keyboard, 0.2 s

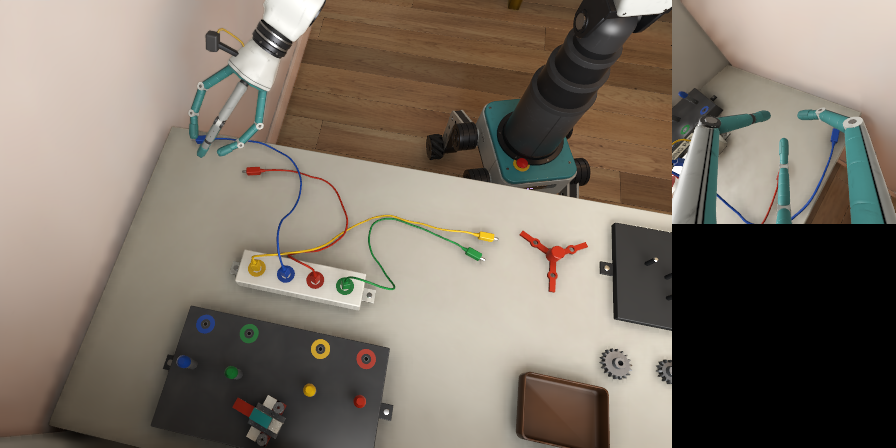R -237 678 431, -60 63 -49, -1 61 79, 48, tips 0 -30 199, 27 15 200, -26 15 199. Base. Camera 1556, -1 93 38, 100 1 0

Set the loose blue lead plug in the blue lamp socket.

> a9 f13 w20 i9 q4 j7
